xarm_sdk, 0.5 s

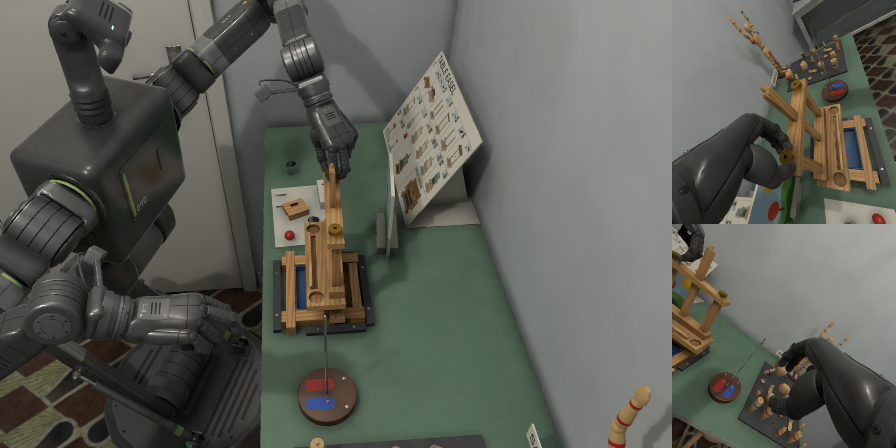R 371 -314 311, 38 18 -91, 82 38 42, 46, tips 15 16 124, 24 77 125, 6 77 125, -10 40 66, -21 39 59. L 419 129 295, 1 1 -100, -77 64 0, 16, tips 16 -31 124, 24 -62 125, 6 -64 125, -10 -43 56, -22 -42 50. Base. Camera 680 -717 1021, -20 68 -71, 96 28 0
right.set_servo_cartesian([371.2, -313.9, 310.6, 154.9, 0.1, 115.0])
right.set_gripper_position(408)
right.move_thumb(14.6, 16.2, 124.4)
right.move_index(23.8, 77.2, 125.3)
right.move_middle(6.5, 77.4, 125.3)
right.move_ring(-9.6, 40.5, 66.1)
right.move_little(-21.4, 39.3, 59.4)
left.set_servo_cartesian([418.7, 128.6, 294.7, 180.0, 1.1, -129.6])
left.set_gripper_position(145)
left.move_thumb(15.8, -31.5, 123.8)
left.move_index(23.5, -62.1, 124.7)
left.move_middle(6.3, -63.5, 125.3)
left.move_ring(-10.3, -43.1, 55.5)
left.move_little(-22.0, -41.7, 50.5)
base.move(0.0, 0.0, 0.0)

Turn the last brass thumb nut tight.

right.set_servo_cartesian([371.6, -313.3, 310.6, 155.0, 0.1, 115.0])
right.set_gripper_position(405)
right.move_index(23.8, 77.4, 125.3)
right.move_middle(6.4, 77.4, 125.3)
right.move_little(-21.2, 39.4, 59.4)
left.set_servo_cartesian([420.4, 131.8, 294.1, 179.7, 0.2, -188.8])
left.set_gripper_position(16)
left.move_thumb(14.4, -43.8, 120.0)
left.move_index(22.7, -56.7, 123.1)
left.move_middle(6.0, -55.8, 122.2)
left.move_ring(-10.5, -43.5, 55.4)
left.move_little(-21.6, -41.7, 50.4)
base.move(-0.1, 0.1, 0.0)
